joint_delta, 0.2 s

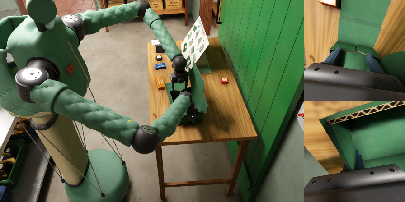R joints 75 20 -106 90 60 -62 63, 786 66 25, 25 8 -97, -30 95 0, 9. L joints 78 55 -104 109 75 -70 -16, 687 289 91, -1 -1 -100, 96 28 -1, 77. Torso joints 852. Base. Camera 749 -1006 1263, -14 70 -70, 99 13 -7

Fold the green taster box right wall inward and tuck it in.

R497497492490499509500499 L494497496495489507503500 T501 B500500500
